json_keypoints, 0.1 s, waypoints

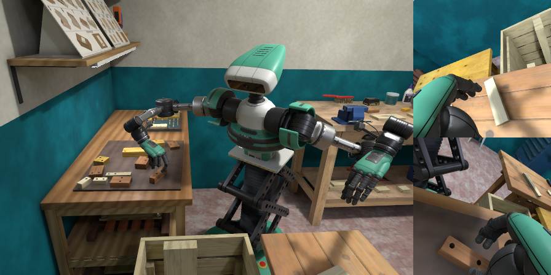R 445 -258 63, -1 0 -100, -33 95 0, 36, tips 15 21 124, 24 73 125, 6 73 126, -10 40 66, -21 39 60. L 294 494 200, 1 0 -100, -95 31 -2, 96, tips 15 12 123, 21 -106 124, 4 -106 125, -13 -107 122, -28 -104 102. Base. Camera 1123 578 649, -71 -59 -38, -64 76 3
{"right": {"points": [446.2, -257.2, 183.2, 454.6, -284.2, 63.2, 436.2, -230.9, 63.2], "thumb": [14.7, 21.1, 124.4], "index": [23.9, 72.5, 125.0], "middle": [6.0, 72.5, 125.7], "ring": [-9.7, 39.9, 65.9], "little": [-20.9, 38.8, 60.1]}, "left": {"points": [292.3, 494.6, 320.0, 238.9, 511.8, 199.1, 349.3, 476.3, 200.9], "thumb": [15.1, 12.0, 123.1], "index": [21.1, -105.7, 124.2], "middle": [4.0, -106.2, 125.3], "ring": [-12.5, -106.9, 121.5], "little": [-28.1, -104.4, 102.2]}, "base": [0.0, 0.0, 0.000]}

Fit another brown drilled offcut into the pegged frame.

{"right": {"points": [444.0, -256.8, 155.2, 450.6, -278.5, 35.3, 435.8, -235.7, 35.2], "thumb": [14.8, 26.4, 124.4], "index": [23.9, 67.5, 125.0], "middle": [6.0, 66.6, 125.1], "ring": [-9.8, 40.0, 66.1], "little": [-20.6, 38.8, 60.0]}, "left": {"points": [293.3, 493.2, 320.5, 239.1, 510.5, 200.0, 349.8, 476.1, 201.0]}, "base": [-0.3, -0.2, 0.000]}
